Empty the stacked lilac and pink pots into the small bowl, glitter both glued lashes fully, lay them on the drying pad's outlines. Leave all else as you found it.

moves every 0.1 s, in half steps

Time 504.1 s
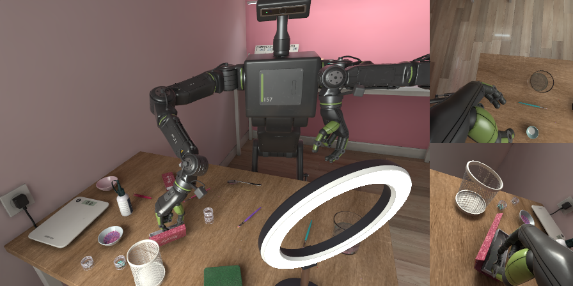C526 R452646402500600500407501463011t515528624i515565626m506543575r490540566l479539560e447564474 L573597417444577468423438487046t515484624i524423625m506422625r490460566l479461559e652546431

hold
R500502500
hold
R501502503
R501498503
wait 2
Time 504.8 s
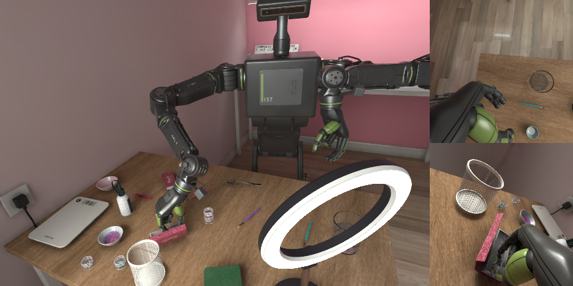C526 R452647402500600500407501463011t515528624i515565625m506543575r490540566l479539560e447564474 L573597417444577468423438487046t515484624i524423625m506422625r490460566l479461559e652546431

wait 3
R501498503t500505500i500495500
R504498502
Rt500502500i500497500
Rt500503499i500496499m500500498r500500499l500500499
Rm500500497r500500498l500500498
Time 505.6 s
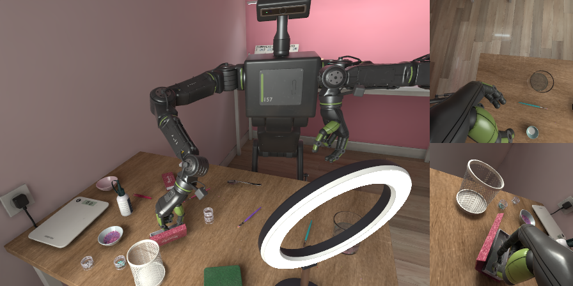C526 R452647402500600500407501463005t515532624i515561626m506543574r490540566l478539559e447564474 L573597417444577468423438487046t515484624i524423625m506422625r490460566l479461559e652546431

Ri500497499r500500497
Rm500500498l501500498
Ri500499500
Rt500499501i500502501m500500503r500500503l500500502
Ri500499500m500500502r500500502l500500502
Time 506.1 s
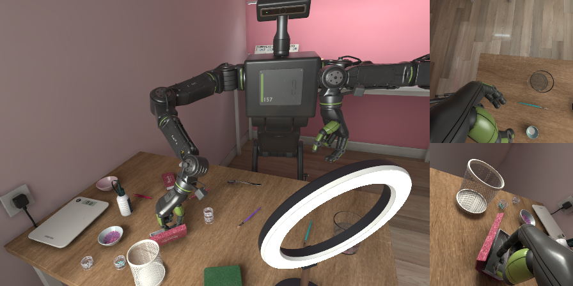C526 R452647402500600500407501463002t515534624i516558625m506543572r490540564l479539557e447564474 L573597417444577468423438487046t515484624i524423625m506422625r490460566l479461559e652546431

Ri500502501m500500502r500500502
Rm500500501r500500501l500500501
Ri500502500
hold
hold
